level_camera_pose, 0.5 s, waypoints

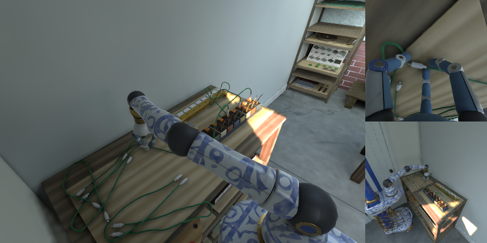R -188 667 658, 3 100 0, 90 -2 -43, 35, tips 0 -45 147, 14 8 146, -14 8 147. Base. Camera 1537, -2 63 78, 100 3 0
R453667415503600500590498457035t500500500i500500500m500500500 B500500500

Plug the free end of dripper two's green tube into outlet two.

R454664414503600500595497470036t500497500 B500501500
